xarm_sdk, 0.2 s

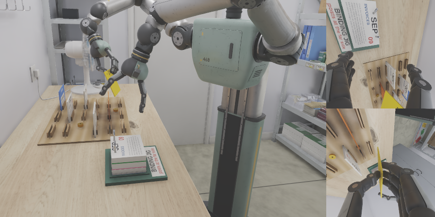R 431 -345 244, -5 63 -78, -73 51 46, 0, tips 0 -8 145, 23 9 147, 0 8 147, -23 7 147. L 541 -94 205, 32 -20 -93, 70 -61 37, 126, tips 0 73 145, 23 -71 147, 0 -71 147, -23 -71 147. Base. Camera 1026 614 485, -65 -68 -34, -73 68 3
right.set_servo_cartesian([431.4, -344.8, 244.0, 149.3, 25.6, -139.2])
right.set_gripper_position(0)
right.move_thumb(0.0, -7.8, 145.0)
right.move_index(23.0, 9.0, 146.9)
right.move_middle(0.0, 8.4, 146.5)
right.move_ring(-23.0, 6.9, 147.0)
left.set_servo_cartesian([540.8, -93.9, 205.4, 158.2, -3.0, 50.5])
left.set_gripper_position(847)
left.move_thumb(0.0, 72.5, 144.9)
left.move_index(23.0, -71.1, 147.1)
left.move_middle(0.0, -70.8, 147.0)
left.move_ring(-23.0, -70.9, 146.8)
base.move(0.0, 0.0, 0.0)

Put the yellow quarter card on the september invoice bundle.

right.set_servo_cartesian([474.5, -320.4, 251.1, 137.6, 26.0, -146.3])
right.move_thumb(0.0, 3.7, 139.5)
right.move_index(23.0, 3.5, 144.8)
right.move_middle(0.0, 3.5, 144.6)
right.move_ring(-23.0, -0.3, 144.2)
left.set_servo_cartesian([517.3, -134.9, 233.3, 147.8, -5.0, 47.2])
left.set_gripper_position(845)
left.move_thumb(0.0, 72.6, 145.0)
left.move_index(23.0, -71.0, 147.1)
left.move_middle(0.0, -70.1, 147.1)
left.move_ring(-23.0, -70.2, 146.9)
base.move(-0.1, 0.1, 0.0)
